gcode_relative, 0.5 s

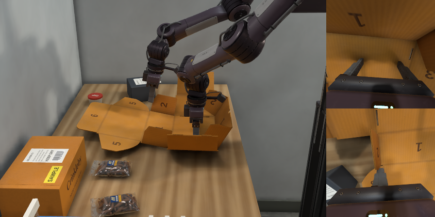R 545 -234 854, 16 -1 -99, 5 100 0, 0. L 366 -51 795, 0 0 -100, 4 100 0, 99. Base. Camera 408 1242 1501, 5 -90 -42, -100 -5 -2

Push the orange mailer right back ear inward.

T1 G91 G1 X-63.0 Y3.6 Z42.4 A0.2 B-2.9 C0.1 S0.0
T2 G91 G1 X-0.3 Y-0.1 Z0.2 A0.0 B0.0 C0.0 S100.0
